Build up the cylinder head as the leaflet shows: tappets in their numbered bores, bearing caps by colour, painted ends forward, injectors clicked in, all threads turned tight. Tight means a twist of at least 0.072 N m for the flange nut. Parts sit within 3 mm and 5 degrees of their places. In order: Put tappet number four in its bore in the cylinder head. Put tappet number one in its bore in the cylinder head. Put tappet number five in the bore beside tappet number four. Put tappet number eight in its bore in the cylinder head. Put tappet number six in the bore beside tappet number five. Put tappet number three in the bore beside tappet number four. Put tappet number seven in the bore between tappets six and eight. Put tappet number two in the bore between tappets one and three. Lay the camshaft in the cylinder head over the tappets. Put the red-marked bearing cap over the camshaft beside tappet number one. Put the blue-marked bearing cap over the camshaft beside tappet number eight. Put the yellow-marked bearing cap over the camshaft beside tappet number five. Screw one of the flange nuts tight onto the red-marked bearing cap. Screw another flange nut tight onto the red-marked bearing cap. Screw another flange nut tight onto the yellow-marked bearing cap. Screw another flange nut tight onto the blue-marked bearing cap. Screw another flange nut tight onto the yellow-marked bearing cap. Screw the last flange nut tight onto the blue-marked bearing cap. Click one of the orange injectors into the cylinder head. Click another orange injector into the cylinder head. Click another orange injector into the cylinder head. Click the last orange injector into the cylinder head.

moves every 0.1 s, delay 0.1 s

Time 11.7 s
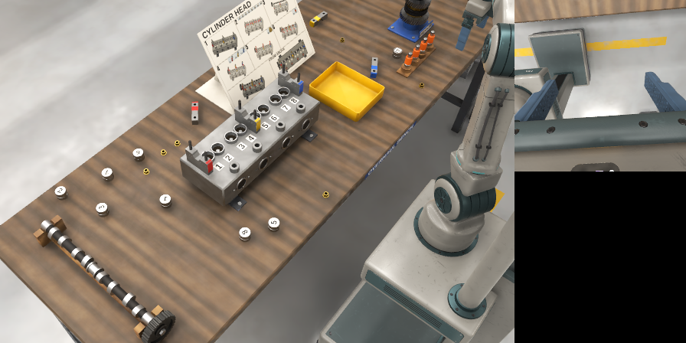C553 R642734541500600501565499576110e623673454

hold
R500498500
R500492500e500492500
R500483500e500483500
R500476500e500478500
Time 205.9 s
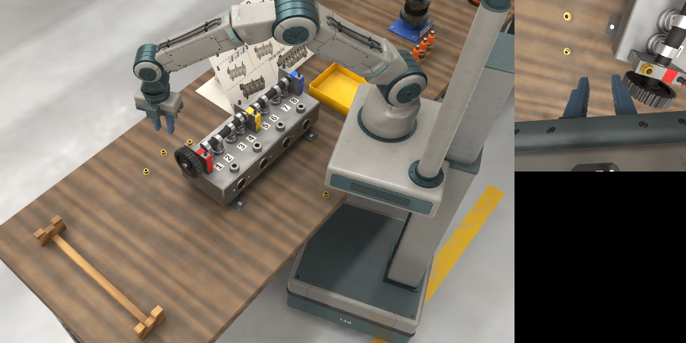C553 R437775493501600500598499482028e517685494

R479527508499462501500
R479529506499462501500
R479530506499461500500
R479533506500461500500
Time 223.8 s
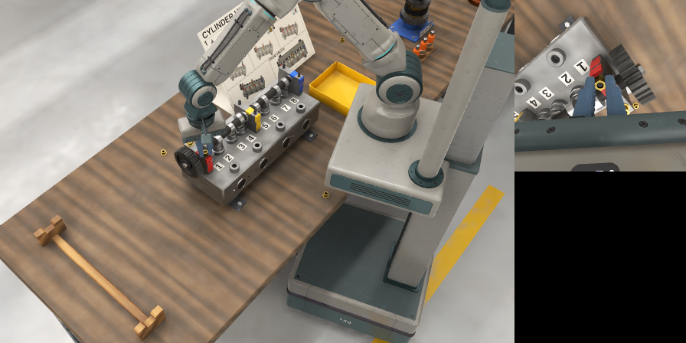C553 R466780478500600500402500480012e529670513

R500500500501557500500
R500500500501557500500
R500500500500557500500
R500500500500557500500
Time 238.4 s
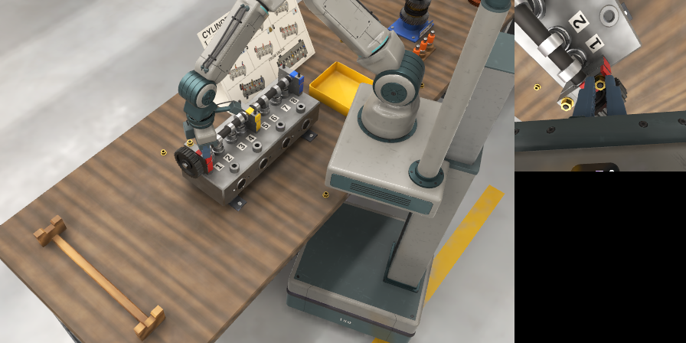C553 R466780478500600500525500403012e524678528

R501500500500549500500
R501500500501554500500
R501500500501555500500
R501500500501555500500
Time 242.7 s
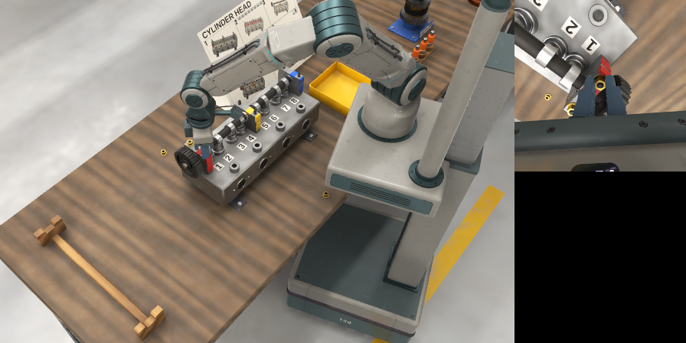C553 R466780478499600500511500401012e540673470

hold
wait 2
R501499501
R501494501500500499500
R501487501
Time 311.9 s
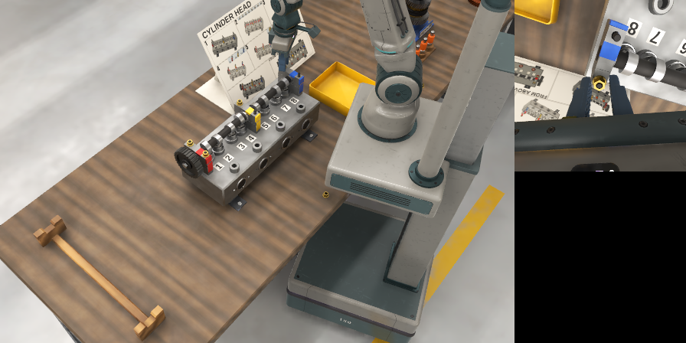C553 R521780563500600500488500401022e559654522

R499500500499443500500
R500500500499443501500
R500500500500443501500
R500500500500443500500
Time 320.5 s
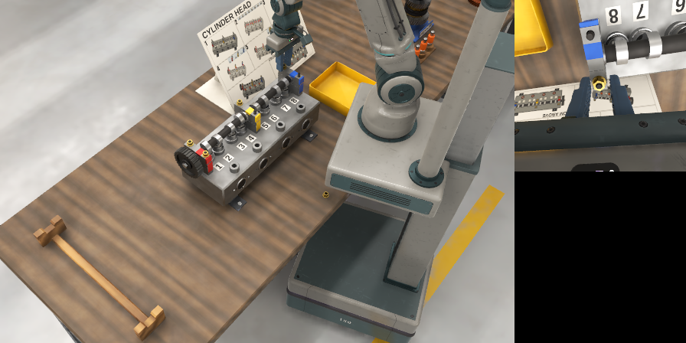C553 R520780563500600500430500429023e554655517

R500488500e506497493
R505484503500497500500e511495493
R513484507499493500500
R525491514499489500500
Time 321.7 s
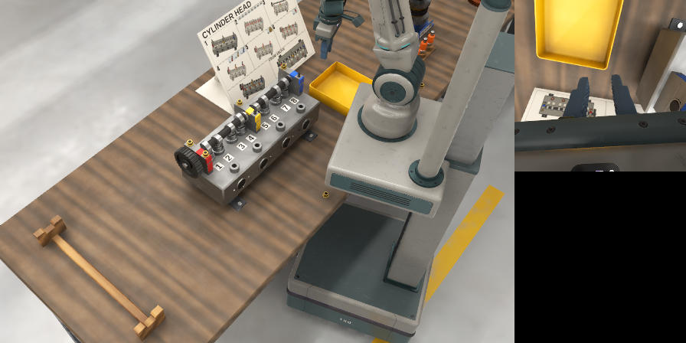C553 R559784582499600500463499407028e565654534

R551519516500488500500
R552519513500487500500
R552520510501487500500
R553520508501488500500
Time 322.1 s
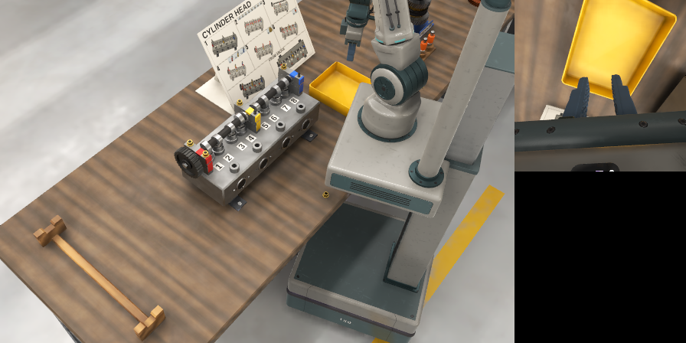C553 R578792588500600499478499403028e569657546

R553520506500488500500
R553520504500488500500
R553520502500488500500
R554520500500488500500
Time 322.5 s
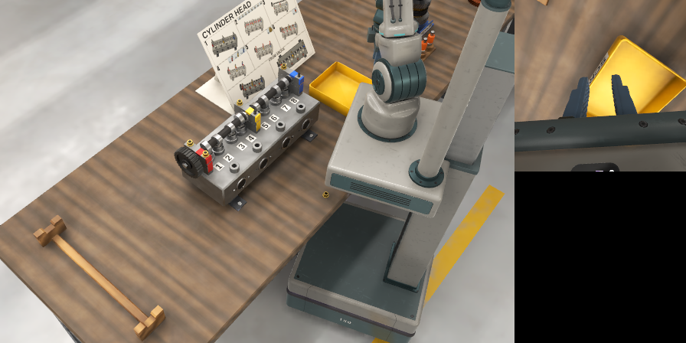C553 R601800590500600500495500400028e583661560

R553521499500487500500
R553521498501487500500
R552521496501487500500
R547520496501487500500
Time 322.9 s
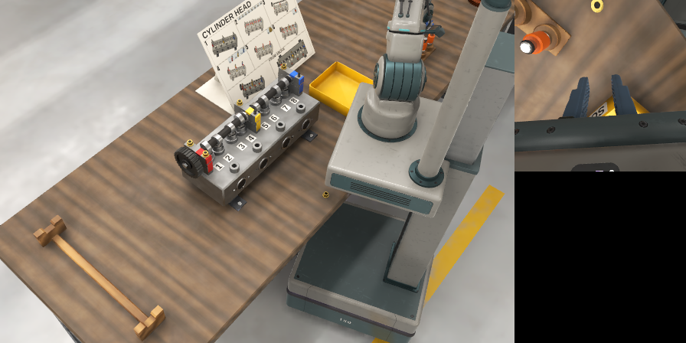C553 R626810590500600500516500401028e609669569

R538519496500487500500
R525516498500490500500
R511512499
R502507500
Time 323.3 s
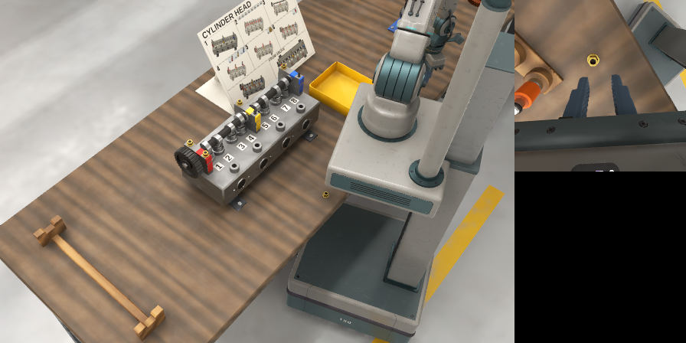C553 R640818588500600500532500405028e622675571

hold
hold
hold
R500497500
R501494501
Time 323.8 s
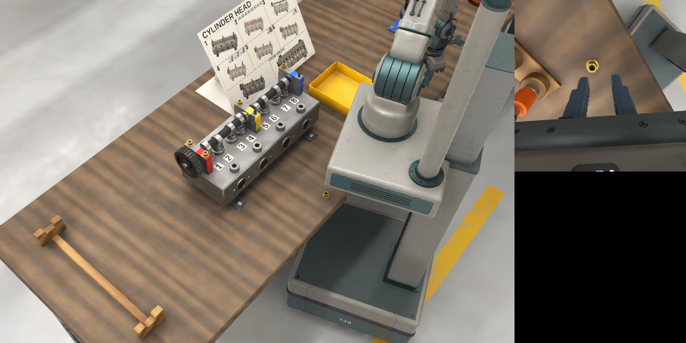C553 R641819588500600500531500405028e622676571

R502492505
R504493508
R504499508
R503505505
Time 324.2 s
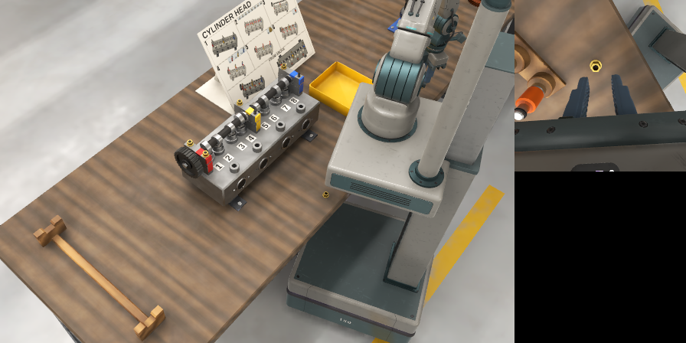C553 R642816590500600500531500405028e620675571

R502508503
R501507501
R500504500
hold
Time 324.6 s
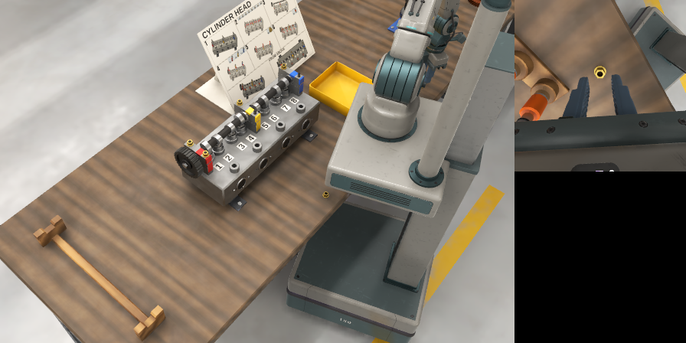C553 R642819591500600500531500405028e622677573

hold
R500500500500497500500
R500500500500494500500
R500501500500490500500
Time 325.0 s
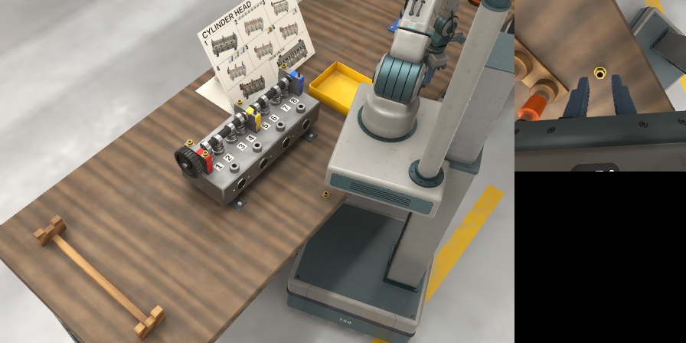C553 R642819591500600500533500406028e622677573

R500501500500485500500
R500502500500483500500
R500503500500482500500
R499504500500483500500
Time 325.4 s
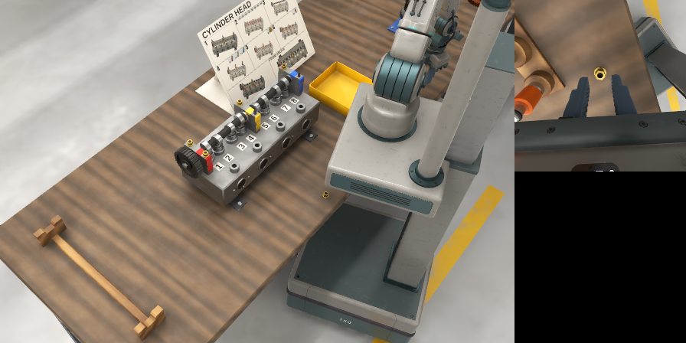C553 R642820591500600500550500414028e623677572

R500506500500485500500
R500511500500488500500
R500514500500492500500
R500512500
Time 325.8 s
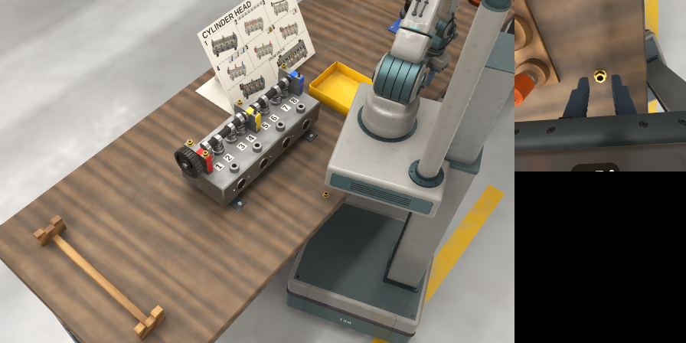C553 R642823591500600500568500427028e626679573

R500509500
hold
hold
hold
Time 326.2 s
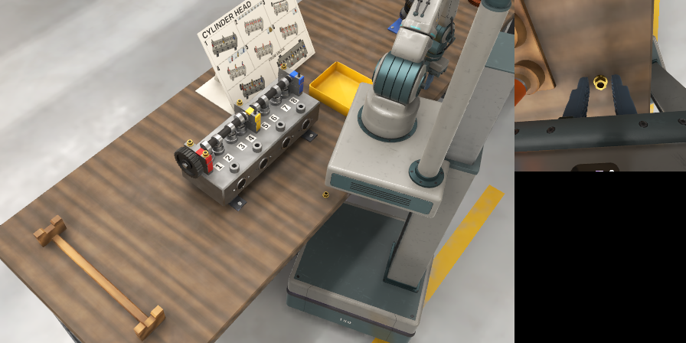C553 R642827591500600500570500429028e628683575

R500500500500500500479
hold
hold
hold
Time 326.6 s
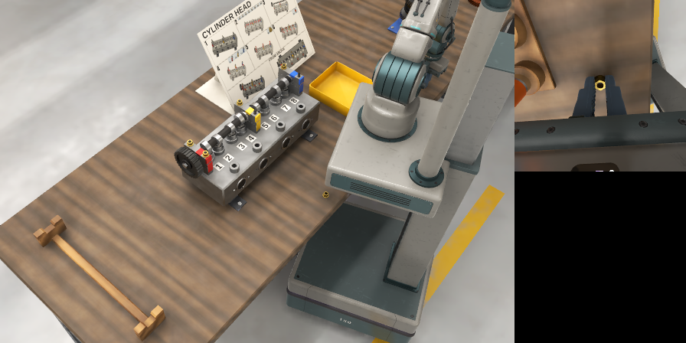C553 R642827592500600500570500429012e628683575

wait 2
R499493499500499500500
R498484499500496500500
R493470500500486500500
R486460501500475500500e482468474
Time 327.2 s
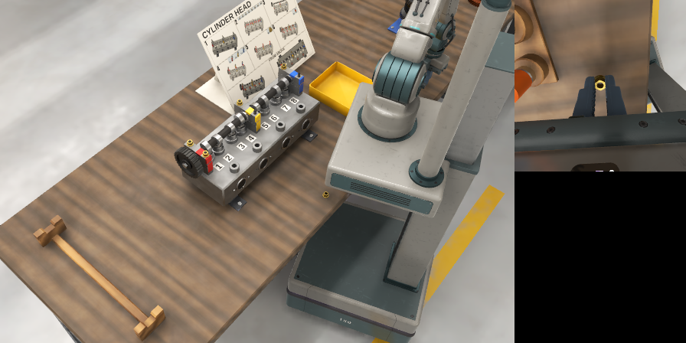C553 R641820592500600500576500435012e625677572

R476458500500467500500e478466471
R468462500500463500500e475470473
R461467501500461501500e474475476
R458471501499461501500e476479477
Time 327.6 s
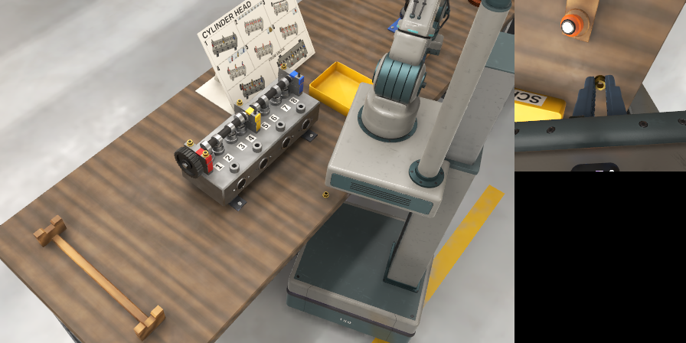C553 R628804592500600500598500482012e614664560

R457475500500461500500e478482478
R456478499500462500500
R454480498500462500500
R453481498500461501500
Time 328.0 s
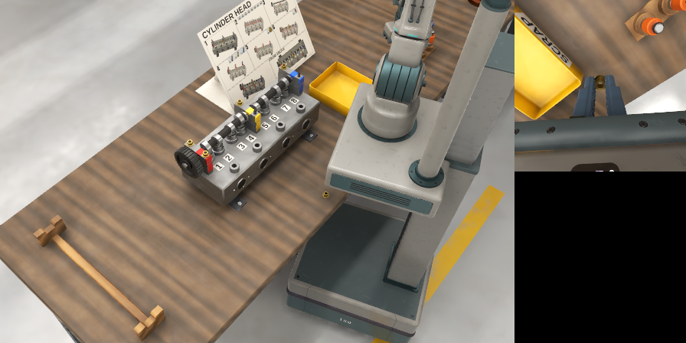C553 R609794592501600500593499538012e605657551

R453483497499461501500
R454485496499462500500
R454486494500462500500
R454486492500462501500
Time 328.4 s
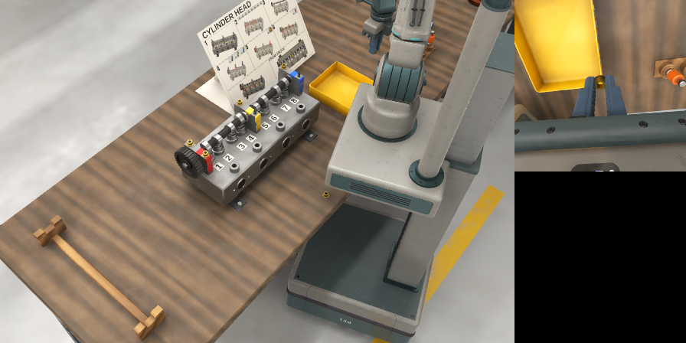C553 R589787590501600500558500582012e598654545

R455487491500462501500
R455488490500462501500
R456490487500461501500
R457490484499461500500
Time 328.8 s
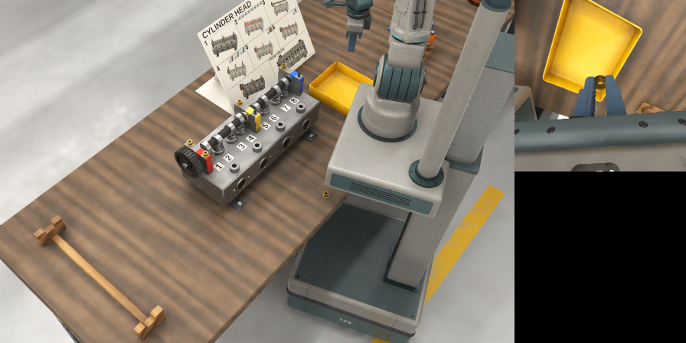C553 R570782586500600500504500600012e593652540

R458490482499462500500e494498494
R459491481500462501500
R461492479500462501500
R461492476499462500500
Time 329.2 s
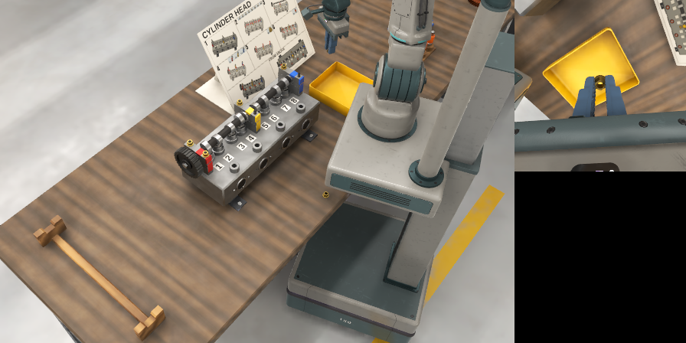C553 R555778579500600500456500590012e591651538

R462493475499462500500
R464493473500461501500
R466493470500461501500
R467494468499462500500
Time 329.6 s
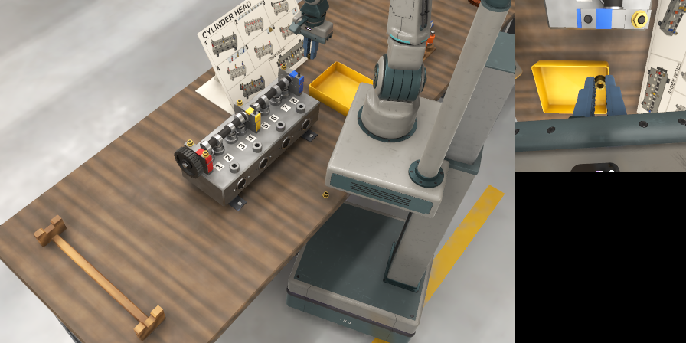C553 R537775566500600501411500546012e587650535

R467495467499462500500e494502507
R468495467499462501500
R470495465500462501500
R471496463500461500500
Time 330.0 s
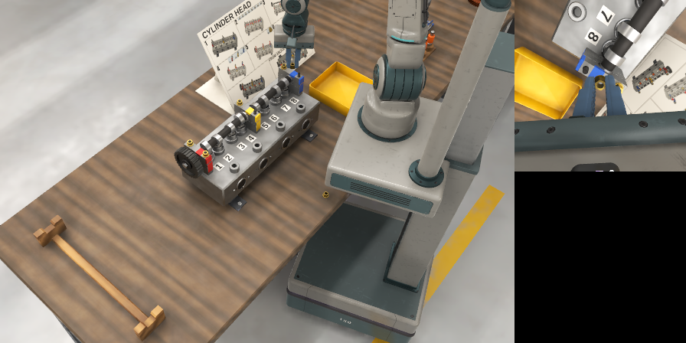C553 R525773554500600500400500498012e585651537

R471497462500461500500
R472497463499462500500
R474497463499462500500
R475498463499462500500
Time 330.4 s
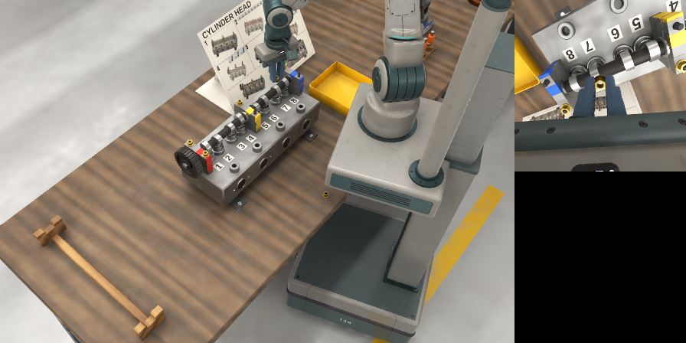C553 R513771538500600500417501445012e579653542

R476499464499462500500
R477499465500462500500
R480500469500462501500
R483501473499463501500
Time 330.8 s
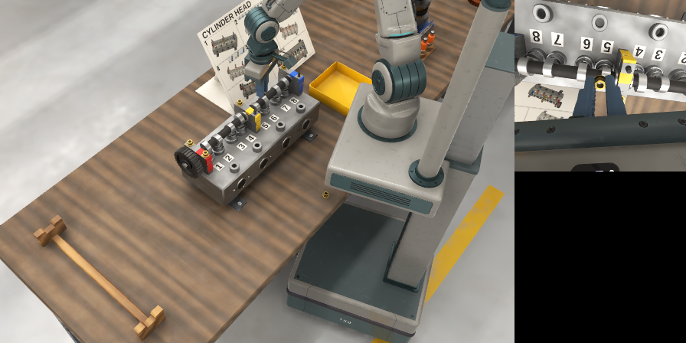C553 R502771522500600501466501406012e566660551

R489503482499470500500
R494504490500478500500
R498507495500488500500
R500509498
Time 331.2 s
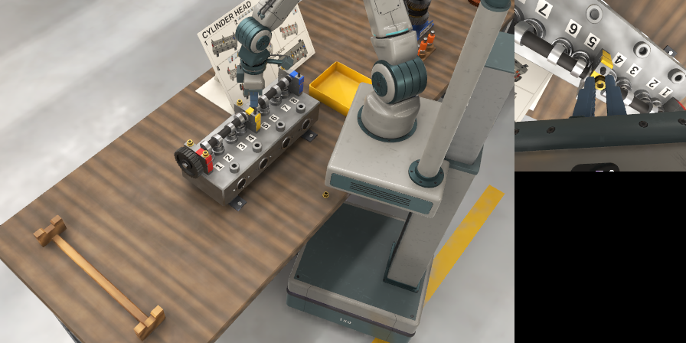C553 R498772516500600500499500400012e561664555

R500507500
R500503501500500500500
hold
hold
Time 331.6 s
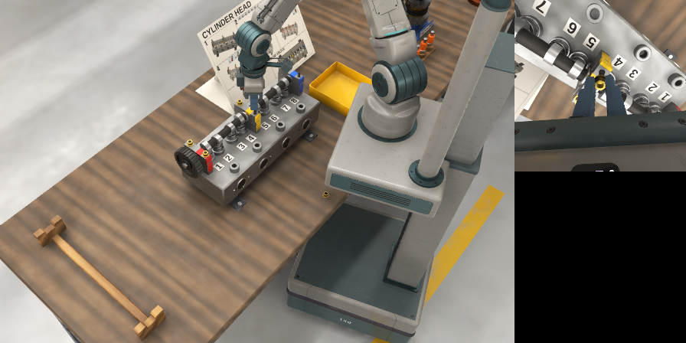C553 R498775516500600500500500400012e559665556

hold
R502501499
R503502498
R502504498
R500505499
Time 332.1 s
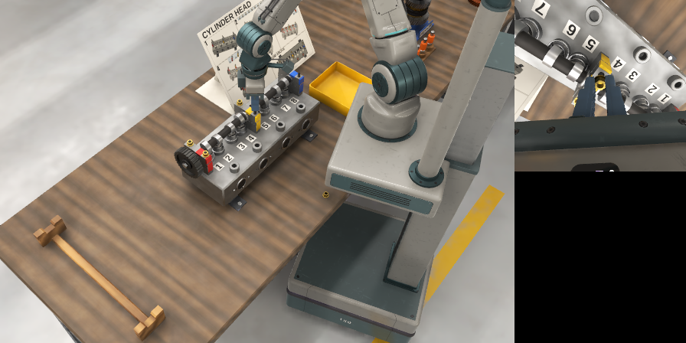C553 R499775516500600500500500400012e559665556

R500506500
R500506500
R500506500
R500505500
